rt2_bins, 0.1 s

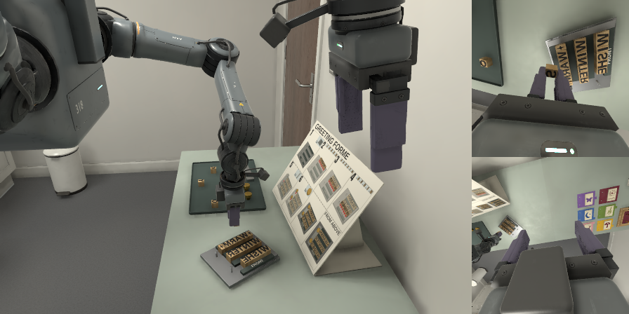R 512 -358 533, 15 -1 -99, -1 -100 1, 94. L 375 105 88, -1 11 -99, 8 -99 -11, 21. Base. Camera 348 -714 697, 4 89 -45, 100 -6 -2

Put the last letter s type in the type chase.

0 128 128 128 128 128 128 0 129 109 128 130 128 147 222 128 128 128
